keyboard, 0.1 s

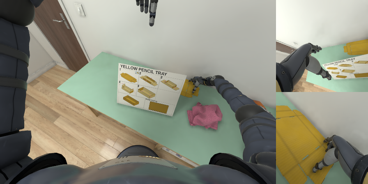R 458 663 528, -20 98 0, 4 0 100, 74, tips 15 -13 122, 15 107 123, 6 43 75, -10 40 66, -21 39 59. L 43 126 417, 0 100 0, 0 0 -100, 96, tips 15 12 123, 21 -106 124, 4 -106 125, -13 -107 122, -28 -104 102. Base. Head 0 55. Camera 674, 0 82 58, 100 0 0

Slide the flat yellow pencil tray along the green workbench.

R> a1 x15 index 0 -1 0
